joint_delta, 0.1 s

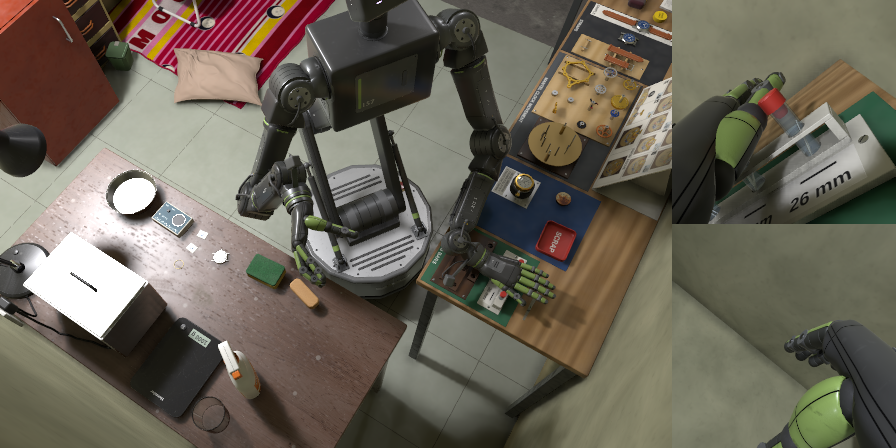R joints 21 32 12 139 20 -72 104, 487 -301 1217, 84 54 -7, 54 -84 6, 96, tips 15 -12 123, 21 106 124, 4 106 125, -13 107 122, -28 104 102. L joints 40 9 -65 63 -34 -82 97, 615 153 790, 46 37 -81, -67 -46 -59, 29, tips 55 -104 75, 27 -144 97, 5 -154 102, -18 -145 97, -40 -123 85. Torso joints 434. Base. Camera 946 -460 2338, -42 15 -90, 40 92 -3

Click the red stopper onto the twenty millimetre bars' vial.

R503500498498500499500500 L497496493489491494504499t501500500i500501500m500500500l500500500 B500500500
